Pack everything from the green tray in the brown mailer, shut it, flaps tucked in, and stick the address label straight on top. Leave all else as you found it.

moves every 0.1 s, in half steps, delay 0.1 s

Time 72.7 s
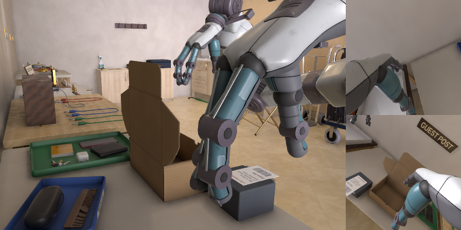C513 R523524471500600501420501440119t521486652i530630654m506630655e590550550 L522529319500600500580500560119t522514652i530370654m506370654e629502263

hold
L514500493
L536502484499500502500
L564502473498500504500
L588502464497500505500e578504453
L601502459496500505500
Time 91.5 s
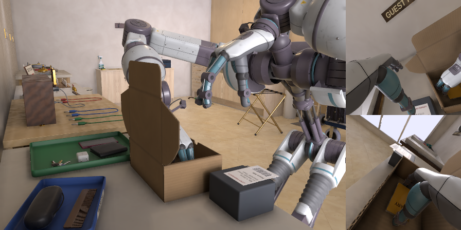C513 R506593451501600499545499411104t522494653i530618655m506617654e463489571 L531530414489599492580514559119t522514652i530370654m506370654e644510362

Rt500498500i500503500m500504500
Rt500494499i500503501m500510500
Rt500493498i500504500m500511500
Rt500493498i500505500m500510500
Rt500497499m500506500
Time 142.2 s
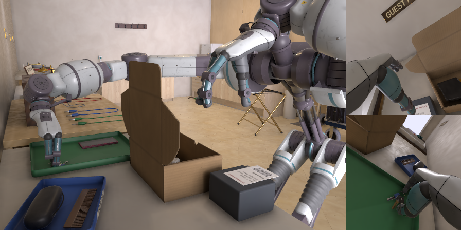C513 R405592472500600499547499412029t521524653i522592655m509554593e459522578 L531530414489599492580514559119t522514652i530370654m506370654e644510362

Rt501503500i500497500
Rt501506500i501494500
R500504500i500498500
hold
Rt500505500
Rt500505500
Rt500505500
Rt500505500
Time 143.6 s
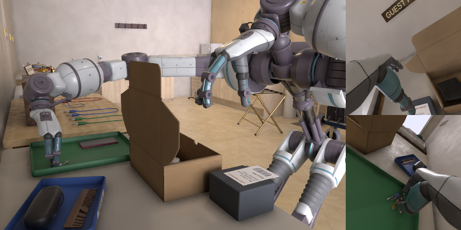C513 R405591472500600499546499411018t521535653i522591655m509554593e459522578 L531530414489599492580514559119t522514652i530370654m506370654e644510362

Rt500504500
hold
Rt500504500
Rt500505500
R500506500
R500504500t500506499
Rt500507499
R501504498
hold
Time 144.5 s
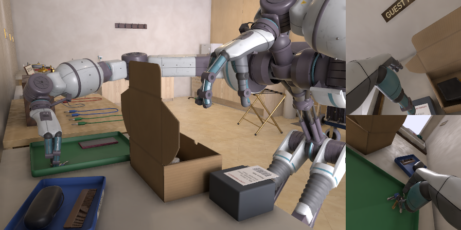C513 R405591473500600499547499411011t521541654i522591655m509554593e459522578 L531530414489599492580514559119t522514652i530370654m506370654e644510362

Rt500504500
Rt500504500
Rt500505500
Rt500506500
Rt501506499
Ri501498499
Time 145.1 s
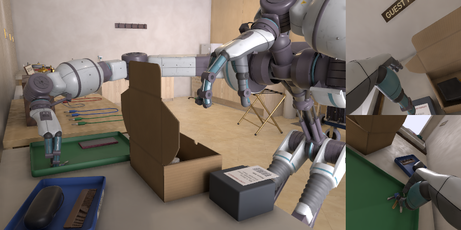C513 R405591473500600499547499411007t521545654i522591655m509554593e459522578 L531530414489599492580514559119t522514652i530370654m506370654e644510362

Rt501506498i501493499m500500499
Rt501506498i501491499m500500498
R499506502t500496500i500497500
R497506505t500480501i499507500m500500501
R494506513t500467500i499513500
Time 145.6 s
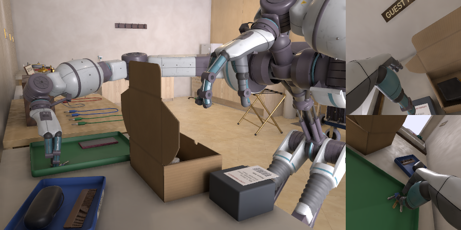C513 R405591472501600499547499412002t521548653i522587655m509554591e459522578 L531530414489599492580514559119t522514652i530370654m506370654e644510362

R490506517t500469500i499514500
R490504517t500476498i499511500
R492500516t500492499i500505500
R494500513t500499500
R496498509
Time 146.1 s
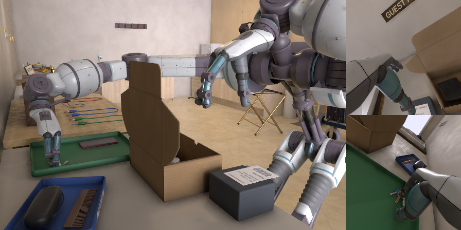C513 R403592476501600499547498411046t521512653i521603655m509554592e459522580 L531530414489599492580514559119t522514652i530370654m506370654e644510362

R497494505i500499500
R498488504t500501500
R499486502i500498500
R500486500
R500490500
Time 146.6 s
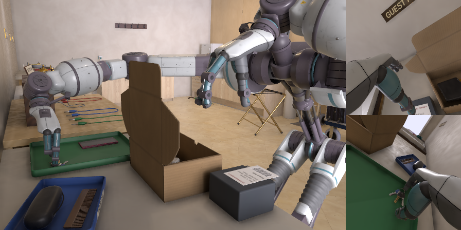C513 R402590478501600499546499411044t521514653i521602655m509554592e459521581 L531530414489599492580514559119t522514652i530370654m506370654e644510362

hold
R500500500
hold
hold
R504500495500496500500t500503500i500497500
R506502492498492499500t500507500i500493500
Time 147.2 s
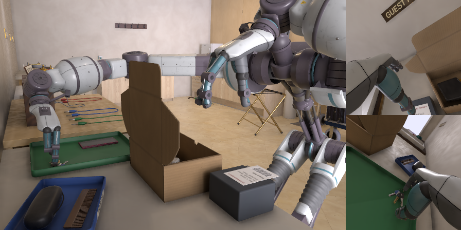C513 R402588478501600499547499412043t521514653i521601655m509554592e459521581 L531530414489599492580514559119t522514652i530370654m506370654e644510362

R510506489t500510500i500495500
R509508491t500504500i500495500
R504510495t500503500i500495500
R501510498t500499500i500499500
R500512500t500504500i500496500m500500499
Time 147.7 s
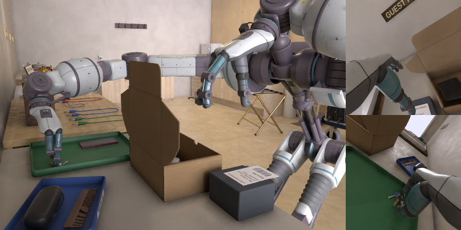C513 R404590476501600498550498413031t521522653i522593655m509554592e459522580 L531530414489599492580514559119t522514652i530370654m506370654e644510362

R500510500t501500500i500498500m500500501
R500510500t501500500i500499500
R500510500t500505499i500495499m500500499
Rt499502500i500499500m499500500
hold
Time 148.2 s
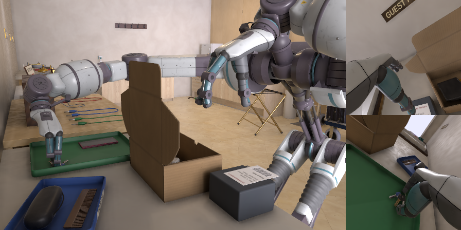C513 R404592475501600498550497413027t522525653i522591654m509554592e459523579 L531530414489599492580514559119t522514652i530370654m506370654e644510362

Ri500501500m500500501
Rt500499500
hold
R499504502
Ri500500501
R499502502
hold
R500504500
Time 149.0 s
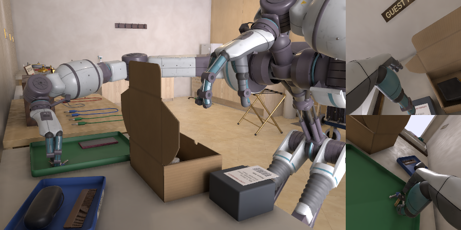C513 R404592476501600498550497413028t521525653i522592655m509554593e459523579 L531530414489599492580514559119t522514652i530370654m506370654e644510362

hold
Rt500501500i500496500
Rt500505500i501493500
hold
Rt500504500i500499499
Rt500503500
Rt500503500
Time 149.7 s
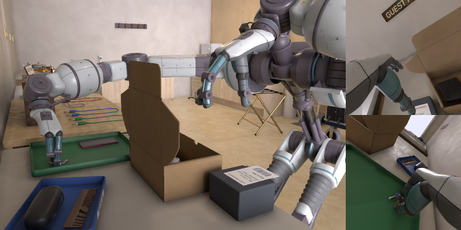C513 R404592475501600498550497413021t521529653i522588655m509554593e459523579 L531530414489599492580514559119t522514652i530370654m506370654e644510362

Rt500503500
Rt500504500i500501500
Rt500504500
hold
Rt500503500i500501500
Rt500503500
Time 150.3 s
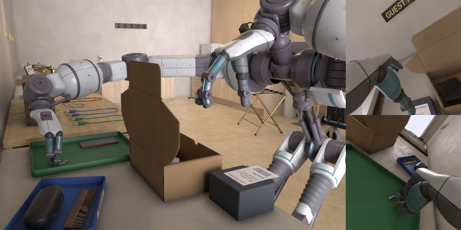C513 R404592476501600498550498413017t522535653i522590654m509554593e459523579 L531530414489599492580514559119t522514652i530370654m506370654e644510362

Rt499503500
Rt499504500i499502501
Rt499504500
Rt500504500i500501500
Rt500504500
Rt500505500
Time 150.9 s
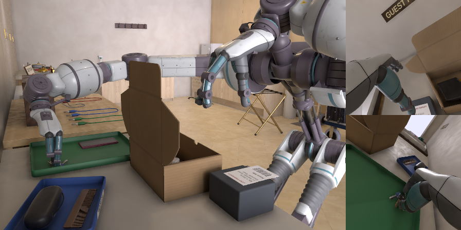C513 R404592476501600498550498413013t521539654i522591655m509554593e459522579 L531530414489599492580514559119t522514652i530370654m506370654e644510362

hold
Rt500505499
Rt500502499
Rt500506498i500495500m500500499
Rt501509497i501490499m500499496
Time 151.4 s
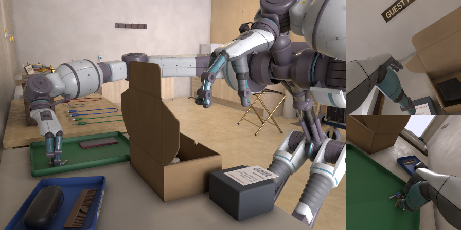C513 R404592476501600498550498413011t521542653i522592654m509554593e459522579 L531530414489599492580514559119t522514652i530370654m506370654e644510362

Rt501512496i501488498
Rm500500496
Rt501510497m500500496
Rm500500496
Rm500500496
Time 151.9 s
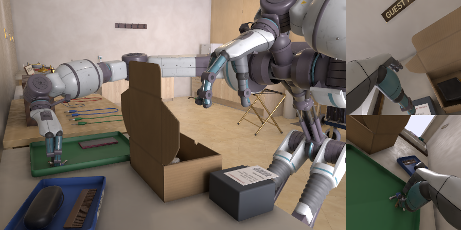C513 R404592475501600498550498413007t521545652i522591655m509554587e459522579 L531530414489599492580514559119t522514652i530370654m506370654e644510362

hold
Rm500500496
R499502502
Rm500500497
R500500500m500501498
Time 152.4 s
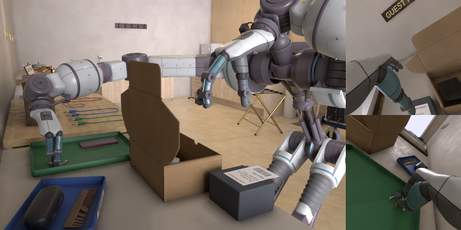C513 R404592476501600498550498413007t521545653i522591655m509554581e459522579 L531530414489599492580514559119t522514652i530370654m506370654e644510362

hold
Rm500502498
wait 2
R500498500
R500496500
R500494500
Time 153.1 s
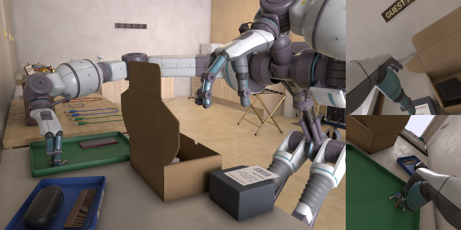C513 R404592476501600498550498413009t521544653i522591655m509556578e459522579 L531530414489599492580514559119t522514652i530370654m506370654e644510362

R500492500
R500490500
R500488500
R500488500
R500488500
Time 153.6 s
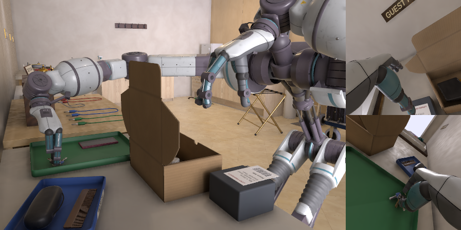C513 R404589476501600498550498413009t521544653i522591655m509556578e459521580 L531530414489599492580514559119t522514652i530370654m506370654e644510362

hold
hold
hold
hold
R503480504
R506460507
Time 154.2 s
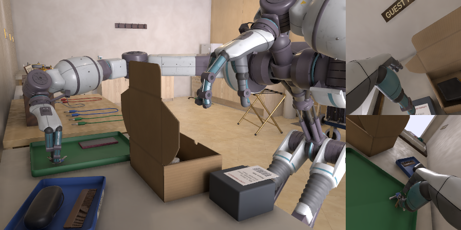C513 R404588476501600498550498413009t521544653i522591655m509556578e459521580 L531530414489599492580514559119t522514652i530370654m506370654e644510362

R517448519500506500500
R533452533500512500500
R551456557500518500500e520482602
R564460570498522499500
R570462577498524499500
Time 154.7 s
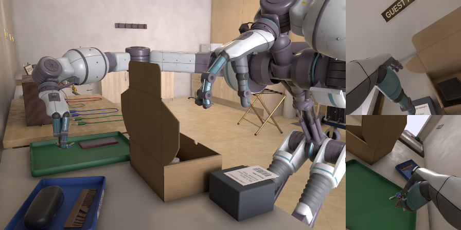C513 R411576483501600499542499409009t521544653i522591655m509556578e462515595 L531530414489599492580514559119t522514652i530370654m506370654e644510362

R573462576499524497500
R573462576499524497500
R573464576501524498500
R577464572501526498500e561506606
R581462562499528497500e563514596
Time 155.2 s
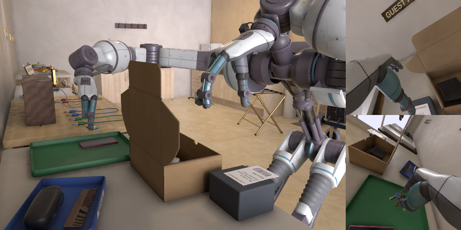C513 R431566504500600498520498402009t521544653i522591655m509556578e476511628 L531530414489599492580514559119t522514652i530370654m506370654e644510362

R589462546499530497500e561514582
R595462527501530498500
R601466506501530498500
R603468484499532497500
R600474465499532497500
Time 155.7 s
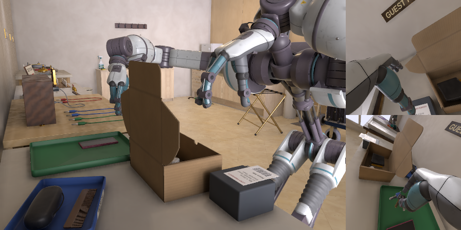C513 R456556514499600498492498400009t521544653i522591655m509556578e490514648 L531530414489599492580514559119t522514652i530370654m506370654e644510362

R595478452501532498500
R586488439501532498500
R573498428498536499500e451470435
R558512415498538499500e435468408
R545526404498536499500e427462386
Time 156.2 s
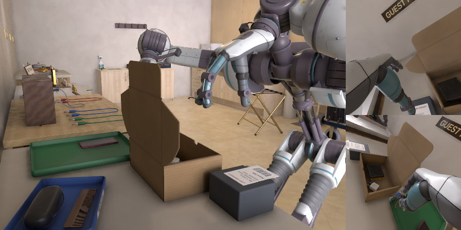C513 R480552500499600499461498408009t521544653i522591655m509556578e485508640 L531530414489599492580514559119t522514652i530370654m506370654e644510362

R525536399498536499500e429466369
R512540404498534499500e440472365
R503536422498526499500e456484387
R499524446500518500500e471496420
R499514473500510500500e486500456
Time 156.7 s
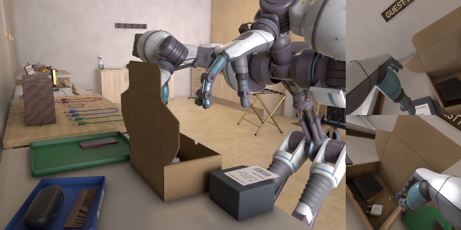C513 R487561476499600498435498424009t521544653i522591655m509556578e467500608 L531531414489599492580514559119t522514652i530370654m506370654e644510362

hold
hold
hold
hold
hold
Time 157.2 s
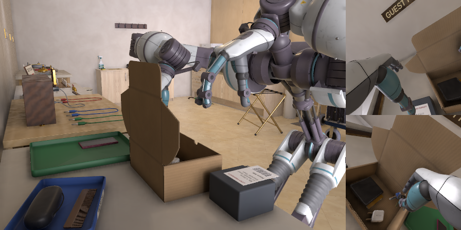C513 R486562472499600499431498427009t521544653i522591655m509556578e466500602 L531530414489599492580514559119t522514652i530370654m506370654e644510362

hold
R499500502
hold
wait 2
R502518501
R503538504
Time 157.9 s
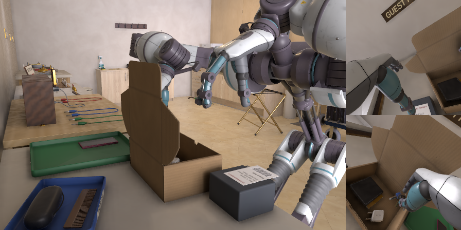C513 R486562473499600499432498427009t521544653i522591655m509556578e466500602 L531530414489599492580514559119t522514652i530370654m506370654e644510362

R505560504
R504574502e492534494
R502580501e494542490
R500580500e494542490
R500566500499500502500e494532493
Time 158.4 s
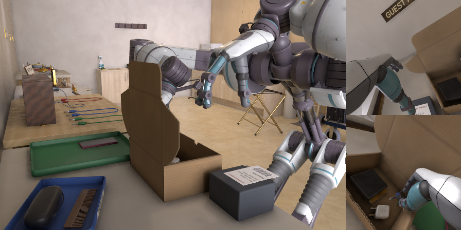C513 R487579473499600499431499427009t521544653i522591655m509556578e464508601 L531530414489599492580514559119t522514652i530370654m506370654e644510362

R500554500e495530496
R500538500
R500528500
R500514500
hold
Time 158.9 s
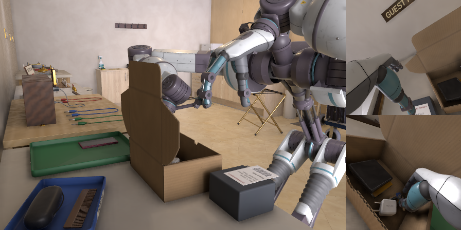C513 R487592473498600499431498427009t521544653i522591654m509556578e463514599 L531530414489599492580514559119t522514652i530370654m506370654e644510362

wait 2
Lm500501500
Li498500500m500518500
Li495500500m501556481
Li493500499m502566457
Li494500499m502551443
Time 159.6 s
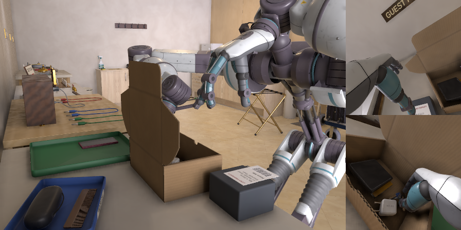C513 R487592473498600498431497427009t521544653i522591654m509556578e463515599 L531530414489599492580514559111t522514652i528371653m506394652e644510362

Lm502522458
hold
Lm500502494
hold
Lm500500499
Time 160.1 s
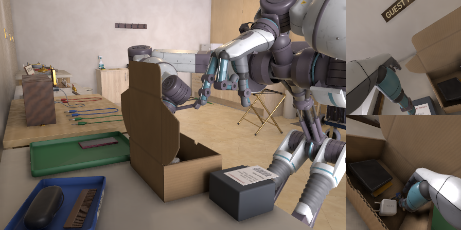C513 R487592473498600498431497427009t521544653i522591654m509556578e463515599 L531530414489599492580514559085t522514652i522371653m508446594e644510362

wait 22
Rt501509497 Lt500498501i500509502
Rt501502499i501493499m500499504 Lt500495501i500513502
Rt500489501i500497500m500500507 Lt500492501i500514501
Rt500481501i500501500m500499512 Lt500489501i500507500
Rt500480501m500500508 Lt500488501i500505500
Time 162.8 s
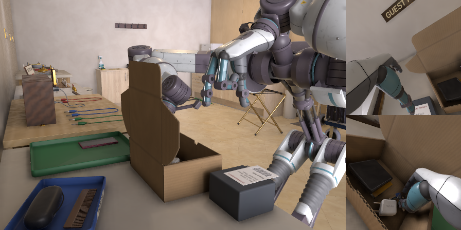C513 R487592473498600498431497427013t521540653i522590654m509555584e463515599 L531530414489599492580514559073t522509653i522385654m508446593e644510362

Rt500484500m500500507 Li500504500
Rt501489499m500500503 Lt499495498i499504500
Lt499499499
Rt500498500 Lt500497499
Rt500504501i500501501m500500501 Lt500498500
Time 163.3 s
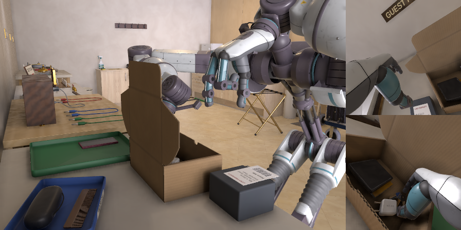C513 R487592473498600498431497427033t522519653i522591654m509555592e463515599 L531530414489599492580514559059t521497653i521390654m508446593e644510362

Rt500505501
Rt500505500
Ri500499500 Lt500499500
Rt500505499i501495499m500500498
R500502500t500505499i501494499m500499496
R500498500t500503500
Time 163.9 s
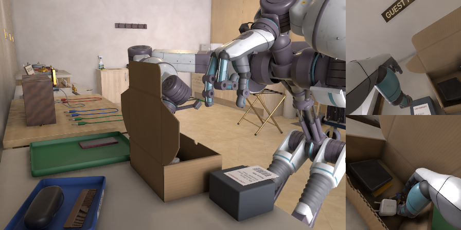C513 R487592473498600498431497427027t522525653i522590655m509555593e463515599 L531530414489599492580514559056t521494653i521390654m508446593e644510362

R500490500t500500501i500498500m500500496
R500470500t500498500m500500497
R500448500t500497500i499506500m500500503
R502424501i499505500m500500503e506466507
R502410501e506460510
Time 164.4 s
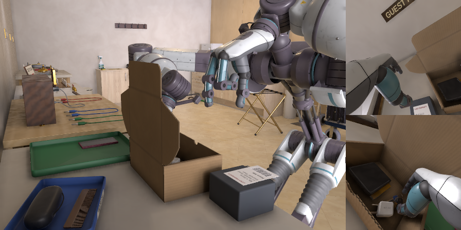C513 R487586473498600498431498427024t522526653i522587654m509554588e464511600 L531530414489599492580514559056t521494653i521390654m508446593e644510362

R502406501m500501503e509454509
R509404500e508450506 L497500505
R531412504e506456496 L489510524497506501500
R547418509e506454496 L479514545493514501500
R544426525e512460512 L465524570489520499500
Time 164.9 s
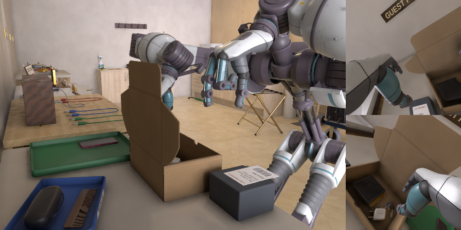C513 R490561474498600498431497427028t522525653i522591654m509555593e466499602 L530531416488599491581515557056t521494653i521390654m508446593e642510362

R524434542e518474542 L456528588487524499500
R481446560e528498577 L451530599487526500500
R443456568e535520598 L451530599487528500500
R428462572 L452532597487528500500
R428462572 L453530595488526501500e397500527
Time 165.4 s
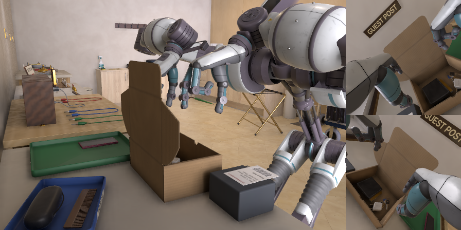C513 R491545486498600498431497427028t522525653i522591654m509555593e472496616 L518538439486597482591520536056t521494653i521390654m508446593e617510364

R434466575 L456530594488526501500e399498532
R441470583 L454530593487528500500e402502535
R450474592497502496500 L449532593487528500500e401508542
R459480598494504493500 L448532593487528500500e406504544
R469488603493506488500 L445532589487528500500e412508547
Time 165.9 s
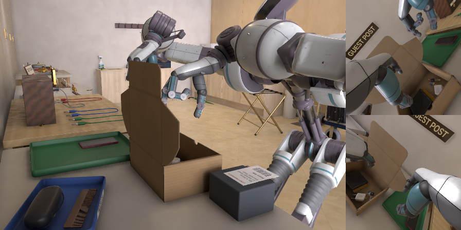C513 R474536507499600497431498427028t522525653i522591654m509555593e486505641 L505547464480595474597523509056t521494653i521390654m508446593e588510374

R478494607491508487500 L442530585488528501500e419508550
R487500607489508486500 L438532581488528501500e425508551
R494502608490508484500 L434532579488528501500e428508555
R497504609492508485500 L430532578488528501500e433510553
R497504609492508485500 L428532574488528503500e440506553
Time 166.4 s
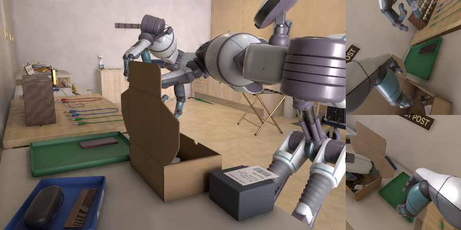C513 R469534535511599488426500432028t522525653i522591654m509555593e509522664 L488555487473591468596522480056t521494653i521390654m508446593e566511389

R498506607491506487500 L428532572486530502500e444506553
R498506607491506487500 L427532572487530500500e448504553
R496506607490508484500 L424534568488530501500e453506553
R497504600492506485500 L419530564488532503500e457504553
R498504579494504489500 L416534560488530501500e457510553
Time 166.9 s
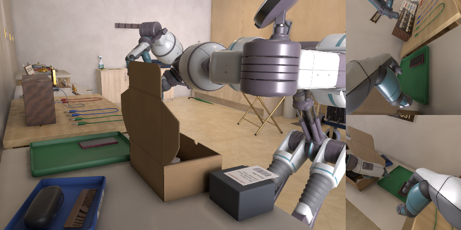C513 R469535564523595477422503437028t522525653i522591654m509555593e534538676 L468564507464586465586517453056t521494653i521390654m508446593e549512405

R499502553496504494500 L412530556488528501500e458508556
R500502524 L410532550488528501500e461510555
R499500506501500498500 L409528548488528503500e466532553
L410530546488528501500e469576552
L414528541490526502500e471572553
